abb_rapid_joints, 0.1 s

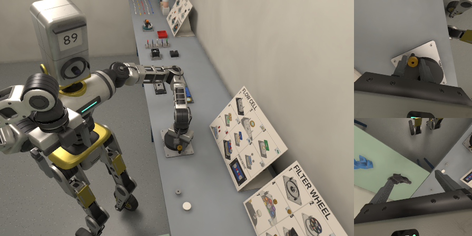R joints 159 46 -120 98 -42 109 -133, 327 -236 1313, 0 0 -100, 0 100 0, 110. L joints 56 62 -70 117 71 -87 149, 372 258 902, 0 0 -100, -99 -11 0, 33. Torso joints 461. Base. Camera 769 -427 1833, -38 62 -68, 84 55 3
T_ROB_R: MoveAbsJ [159.4,46.2,-119.5,98.1,-42.3,108.6,-132.5], vmax, fine, tool0;
T_ROB_R: g_MoveTo 110.0;
T_ROB_L: MoveAbsJ [55.6,61.7,-70.3,116.8,71.2,-87.4,149.1], vmax, fine, tool0;
T_ROB_L: g_MoveTo 32.8;
Set_torso [460.7];
Set_base [0.0,0.0,0.0];

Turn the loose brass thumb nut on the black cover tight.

T_ROB_L: g_MoveTo 0.0;
Set_base [0.0,0.1,0.0];
